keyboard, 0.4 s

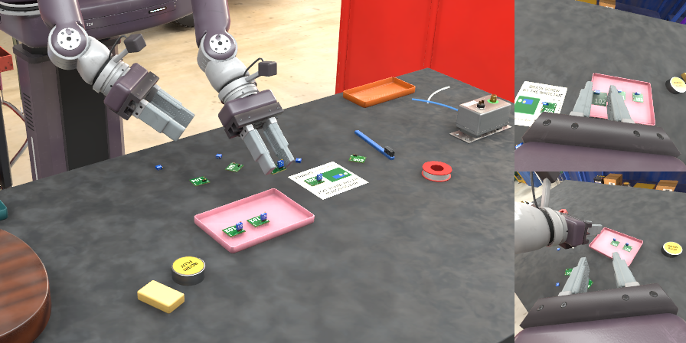R -119 581 1235, 83 53 -18, -22 1 -98, 44. L 45 638 1215, 47 63 -61, -80 2 -60, 29. Camera 1585, 1 48 88, 100 -2 0

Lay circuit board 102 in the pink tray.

R> a1 L> d3 f42 s30 i1 j2 x29
